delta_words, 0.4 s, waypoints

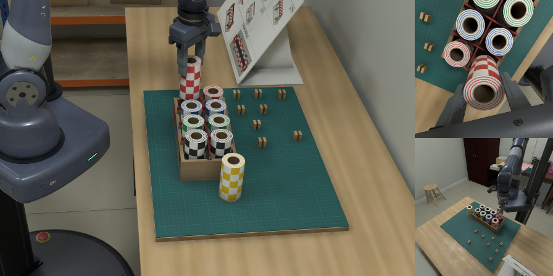R 7 806 1252, 1 100 0, -62 0 -78, 49. Base. Camera 1861, 4 63 77, 100 -6 0

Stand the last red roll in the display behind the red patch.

R down 38 tipaway 0 close 3 B500500500
